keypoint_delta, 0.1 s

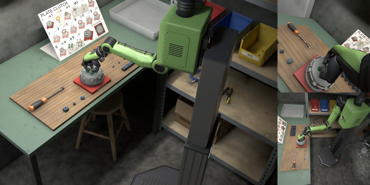R -207 1352 1588, 0 100 0, -92 0 39, 4, tips 18 33 106, 19 59 108, 6 45 70, -10 41 62. Base. Camera 2317, 3 69 73, 100 -4 0

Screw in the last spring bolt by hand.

R500499501496501501505501498t490501501i508497500m500500499r500500499 B500500500
